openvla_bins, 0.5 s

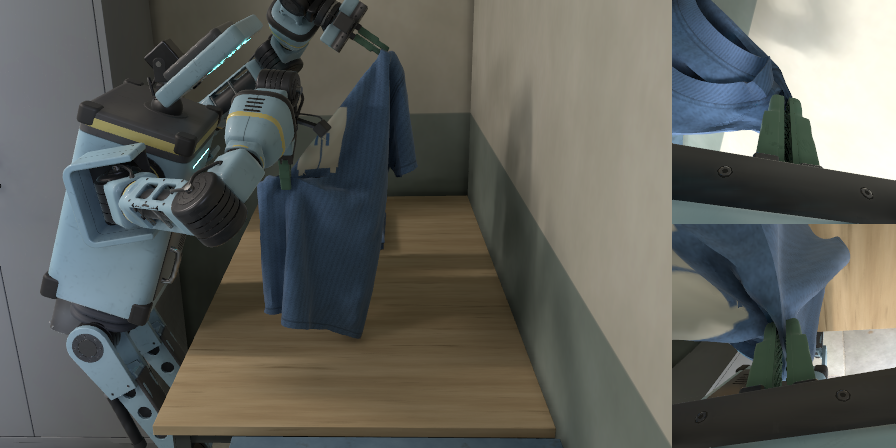R -102 -87 1505, 3 82 58, -3 58 -81, 6. L 97 -369 1552, 83 56 5, 55 -81 -18, 3. Base. Camera 831, -3 -94 -34

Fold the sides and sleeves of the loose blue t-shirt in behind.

128 128 128 128 128 128 8 128 128 128 128 128 128 5 128 128 128
